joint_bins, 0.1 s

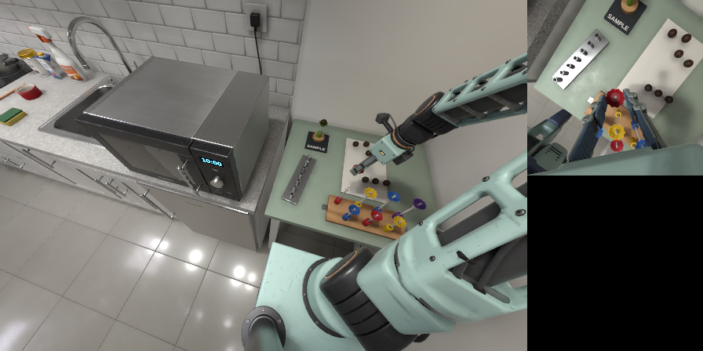R joints 38 18 24 124 6 33 -70, 439 -63 187, 15 15 -98, 77 -64 2, 38. Torso joints 450. Camera -14 155 722, 51 15 -85, 29 -96 0

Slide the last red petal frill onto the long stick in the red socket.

132 118 132 137 135 129 121 66 128
